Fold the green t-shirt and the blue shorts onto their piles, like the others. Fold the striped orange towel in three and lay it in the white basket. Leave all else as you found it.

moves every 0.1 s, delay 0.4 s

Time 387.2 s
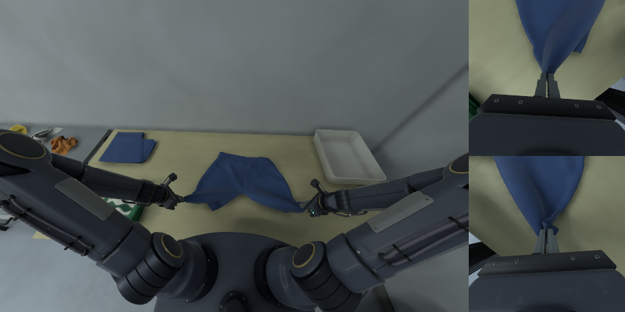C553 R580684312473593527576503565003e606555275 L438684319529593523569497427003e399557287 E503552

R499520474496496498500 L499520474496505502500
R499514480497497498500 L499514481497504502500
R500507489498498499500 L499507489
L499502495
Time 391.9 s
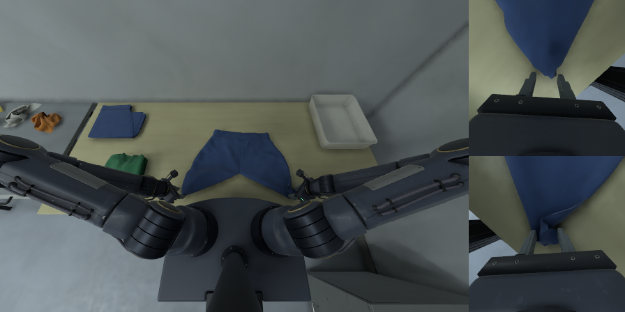C563 R575696300476596514566506575043e618568281 L432696300524596514566495425043e382571285 E500562

R492478526501512499500 L510477526502490501500
R492481527501510499500 L511481527501491500500
R492485526501507499500 L511485527501493500500
R491486525501506500500 L512487527501494501500
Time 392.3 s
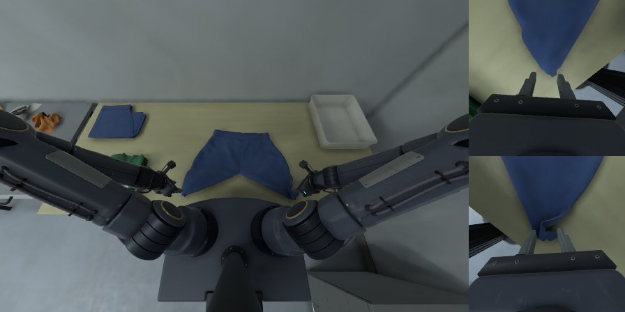C563 R574682306481597517573503568043e601549283 L433682306518597516573498431043e399551285 E500562

R491487525501506500500 L512487527501495501500
R491487526501506500500e468491507 L513486529501495501500
R489486531501507499500e465492508 L515485533502494501500
R488485536501508499500e459493511 L518485538502493501500
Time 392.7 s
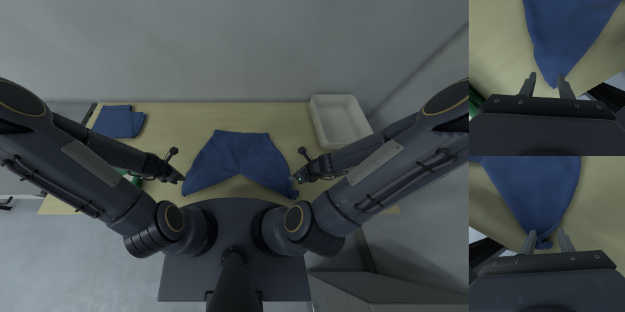C563 R571675317484597520581501558043e585542288 L438675317516597520580499440043e416543290 E500562

R487486538502509499500e458496513 L518487540501492501500
R486489539502510500500e460500513 L519489541501492501500
R486491540502510500500e461504515 L520491542502491501500
R486494540502510500500e464507517 L520494542502491500500
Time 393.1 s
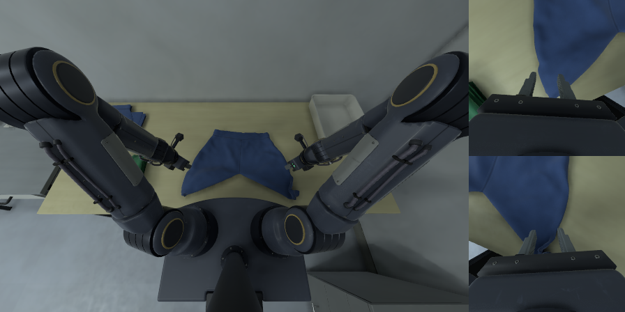C563 R566669330487597522587500549043e569538292 L444669331513597523585501448043e439538295 E500562

R486499539502511500500e469510519 L521499543503491499500
R486503539503511500500 L521503543503491499500
R486506538503510501500 L521506541503491499500
R486509538503510501497 L522509540503491498497
